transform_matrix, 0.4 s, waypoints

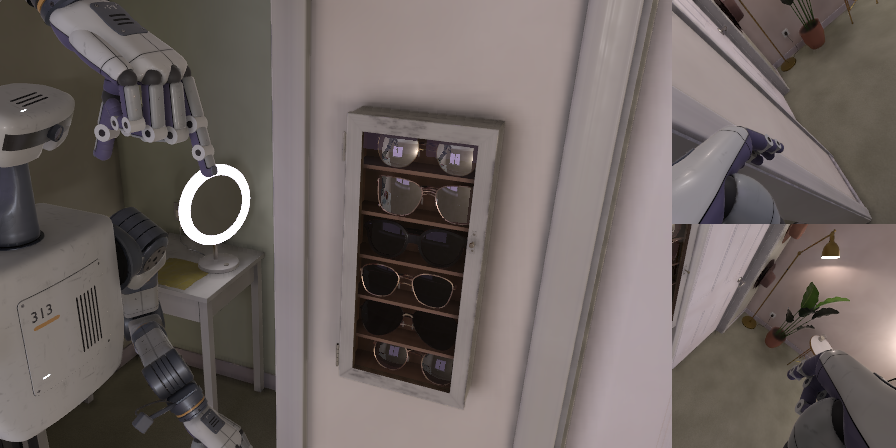R 428 -143 1702, 0 0 -100, 100 0 0, 72, tips 15 -12 123, 16 105 124, 6 44 79, -10 39 71, -21 38 66. L 273 152 984, 0 0 -100, -100 0 0, 96, tips 15 12 123, 21 -106 124, 4 -106 125, -13 -107 122, -28 -104 102. Camera 790 -596 1867, -34 86 -38, 93 38 3
right matrix: 0.000 1.000 0.000 0.428 1.000 0.000 0.000 -0.143 0.000 0.000 -1.000 1.702; gripper: 0.072; thumb: 0.015 -0.012 0.123; index: 0.016 0.105 0.124; middle: 0.006 0.044 0.079; ring: -0.010 0.039 0.071; little: -0.021 0.038 0.066
left matrix: 0.000 -1.000 0.000 0.273 -1.000 0.000 0.000 0.152 0.000 0.000 -1.000 0.984; gripper: 0.096; thumb: 0.015 0.012 0.123; index: 0.021 -0.106 0.124; middle: 0.004 -0.106 0.125; ring: -0.013 -0.107 0.122; little: -0.028 -0.104 0.102

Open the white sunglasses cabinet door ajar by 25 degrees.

right matrix: 0.009 1.000 -0.011 0.434 1.000 -0.008 0.030 -0.139 0.030 -0.011 -0.999 1.698; gripper: 0.053; thumb: 0.015 0.002 0.124; index: 0.016 0.093 0.125; middle: 0.006 0.044 0.074; ring: -0.010 0.040 0.066; little: -0.021 0.039 0.060
left matrix: -0.001 -1.000 0.000 0.273 -1.000 0.001 0.000 0.152 0.000 0.000 -1.000 0.984
